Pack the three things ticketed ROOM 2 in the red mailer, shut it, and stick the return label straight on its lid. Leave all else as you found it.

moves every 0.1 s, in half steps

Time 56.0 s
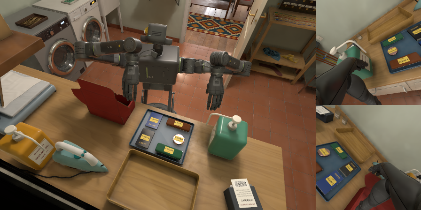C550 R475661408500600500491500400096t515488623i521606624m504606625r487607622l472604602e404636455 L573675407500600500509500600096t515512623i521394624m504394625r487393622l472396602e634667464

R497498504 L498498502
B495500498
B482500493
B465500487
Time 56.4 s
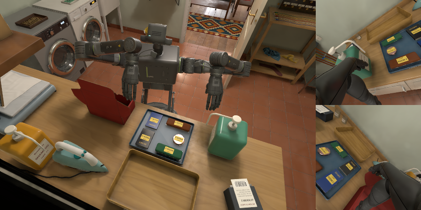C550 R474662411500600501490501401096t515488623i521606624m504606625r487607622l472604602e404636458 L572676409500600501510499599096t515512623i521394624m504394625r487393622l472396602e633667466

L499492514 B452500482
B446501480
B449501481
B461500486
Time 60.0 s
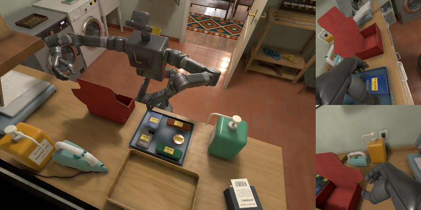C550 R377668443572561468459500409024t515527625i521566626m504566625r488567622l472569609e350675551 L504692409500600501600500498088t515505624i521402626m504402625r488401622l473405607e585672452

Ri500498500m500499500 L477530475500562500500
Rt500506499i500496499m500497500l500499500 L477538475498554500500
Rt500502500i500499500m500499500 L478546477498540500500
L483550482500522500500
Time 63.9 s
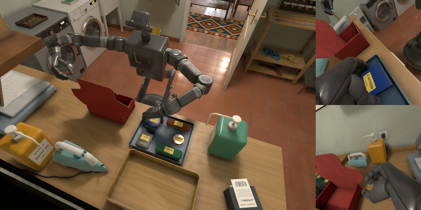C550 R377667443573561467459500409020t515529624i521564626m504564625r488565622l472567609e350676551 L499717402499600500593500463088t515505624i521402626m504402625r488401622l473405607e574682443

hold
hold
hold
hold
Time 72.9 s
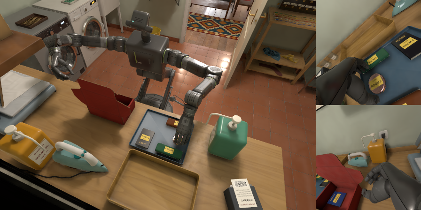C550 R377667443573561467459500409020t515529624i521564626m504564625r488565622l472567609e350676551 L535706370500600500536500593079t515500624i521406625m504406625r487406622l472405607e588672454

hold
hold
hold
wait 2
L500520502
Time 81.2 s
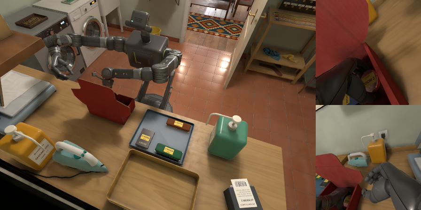C550 R376667443573561467459500409020t515529624i521564626m504564625r488565622l472567609e350676551 L419717427500600500536500593064t514492624i521413625m504413625r487419622l472418609e508660443

L502498500t500503500i500498500m500495500r500492500
Lm501496500r500494500l500496499
Ll500498499
L502482502t501500500
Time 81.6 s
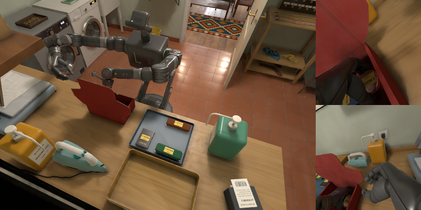C550 R376667443573561467459500409020t515529624i521564626m504564625r488565622l472567609e350676551 L419717427500600500536500593072t514496624i521411625m504408625r487411622l472410609e508660443

L504454503l501500500e502474509
L504424503m500501500e501462515
L504404503m500503500e502454519
L512398502
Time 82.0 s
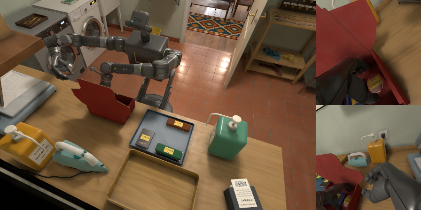C550 R376667443573560467459500409020t515529624i521564626m504564625r488565622l472567609e350676551 L420705427500600500536500593072t515496624i521411625m505409625r487410622l473410609e509653445

L525402497
L556424487
L593454474
L619482465e610496480
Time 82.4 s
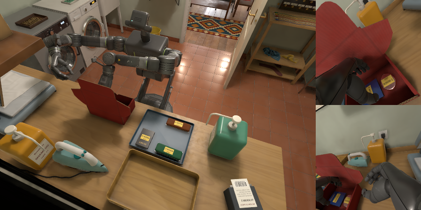C550 R376667443573560467459500409020t515529624i521564626m504564625r488565622l472567609e350676551 L429690425500600500536500593071t515496624i521411625m505410625r487410622l473410609e518648445

L630492461e617500485
L628494463e618508491
L628492465e619516498
L626492464e615522505
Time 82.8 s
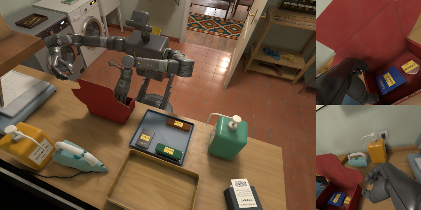C550 R377667443573561467459500409020t515529624i521564626m504564625r488565622l472567609e350676551 L455689417500600500536500593071t515496624i521411625m505410625r487410622l473410609e544649443

L628494463e612526512
L628494461e606526520
L625494456e601530525
L621496447e589532526
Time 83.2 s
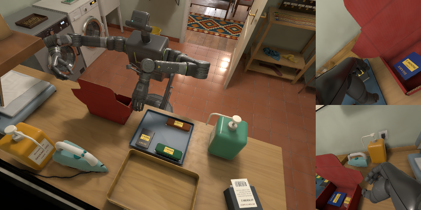C550 R376667443573560467459500409020t515529624i521564626m504564625r488565622l472567609e350676551 L477688410500600500536500593071t515496624i521411625m505410625r487410622l473410609e566654446

L612504433e569534522
L595504415500498500500e544530513
L580510400e522528502
L569512390e505522495
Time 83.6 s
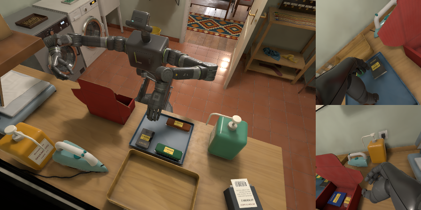C550 R377667443573561467459500409020t515529624i521564626m504564625r488565622l472567609e350676551 L500689392500600500536500593071t515496624i521411625m505410625r487410622l473410609e577661449

L562514386e488516487
L558512385e475512481
L556514385
L553520390
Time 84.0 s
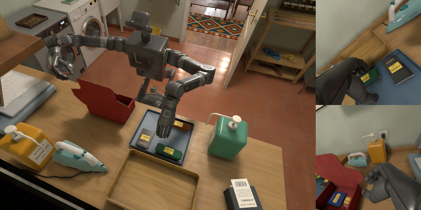C550 R377667443573561467459500409020t515529624i521564626m504564625r488565622l472567609e350676551 L512692368500600501536499593071t515496624i521411625m505410625r487410622l473410609e573664446

L549532398
L537542420
L522550451
L506538481
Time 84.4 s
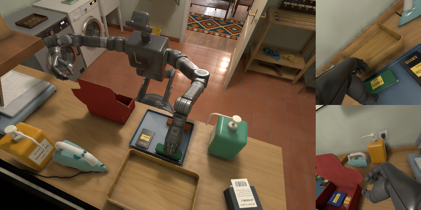C550 R377667443573561467459500409020t515529624i521564626m504564625r488565622l472567609e350676551 L520700352500600501536499593071t515496624i521411625m505410625r487410622l473410609e565669441

L503520496
L500502502
hold
hold
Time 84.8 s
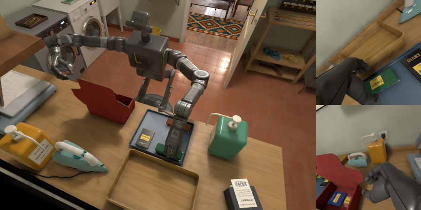C550 R377667443573561467459500409020t515529624i521564626m504564625r488565622l472567609e350676551 L520703351500600500536500593071t515496624i521411625m505410625r487410622l473410609e566670441

hold
hold
hold
L497496504
hold
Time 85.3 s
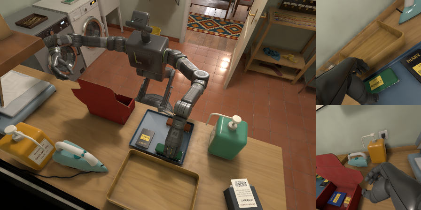C550 R377667443573561467459500409020t515529624i521564626m504564625r488565622l472567609e350676551 L519703351500600500536500593071t515496624i521411625m505410625r487410622l473410609e566670441

hold
L502498502
hold
L502502502t500497500i500503500m499503500r500503500l499502501
L502522502t500498500i500501500m499501500r500504500
L502542502t500492500i500504500m500502500r500504500e506512499
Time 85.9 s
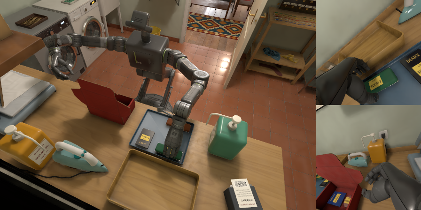C550 R377667443573561467459500409020t515529624i521564626m504564625r488565622l472567609e350676551 L519705351500600500536500593067t515494624i521412625m504412625r487413622l472411609e566671441

L502552500t500499500i500501500l500501500
L502548500t500493500i500504500m500503500
L502532502t500501500i500501500m500502500
Lt500495500i500503500
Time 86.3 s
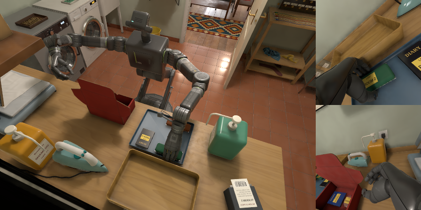C550 R377667443573561467459500409020t515529624i521564626m504564625r488565622l472567609e350676551 L519714351500600499536501593060t515489624i521415625m504414625r487414622l472413609e568674441

Lt500502500i501500500m500501500
Li500501500
hold
Lt500498500i500503500m500502500r500502500l500502500
Li500502500m500501500r500504500l500504500
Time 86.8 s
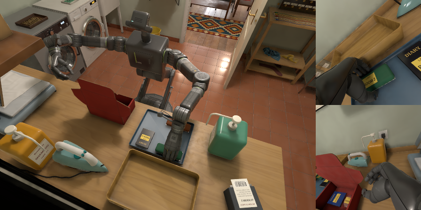C550 R377667443573561467459500409020t515529624i521564626m504564625r488565622l472567609e350676551 L519714351500600499535501593059t515489624i521415625m504416625r487416622l472414609e568674441

L502504502t500492500i500505500m500502500
Lt500486499i500509500m500504500r500502500
L502504502t501483498i500511500m500505500
L502506502t500505500i500501500m500501500
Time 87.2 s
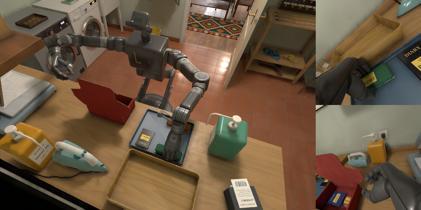C550 R377667443573561467459500409020t515529624i521564626m504564625r488565622l472567609e350676551 L519714351500600499536501593048t515482624i521419625m504418625r487418622l472416609e568674441

L502508502t500507500
Lt500508500i501499500
Lt500503500
hold
L502502500t500499500
